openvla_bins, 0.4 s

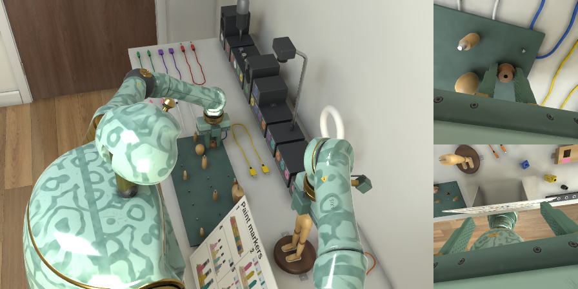R 192 171 1045, -4 69 72, 34 69 -64, 110. L -15 -5 1799, -3 69 72, 97 -17 20, 27. Base. Camera 1322, 4 -69 -72

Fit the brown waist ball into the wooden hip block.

128 128 128 128 128 128 255 129 122 120 128 128 128 0 128 128 128
